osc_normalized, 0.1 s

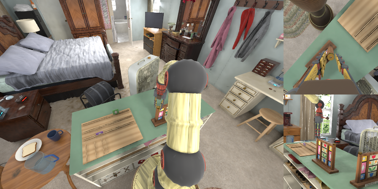R 411 -339 254, 0 1 -100, 86 51 0, 34. Base. Camera 40 136 950, 56 -45 -69, -63 -78 0

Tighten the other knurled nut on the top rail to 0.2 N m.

[0.000, 0.000, 0.000, 0.000, 0.000, 0.000, 0.99, 0.000, 0.000, 0.000]
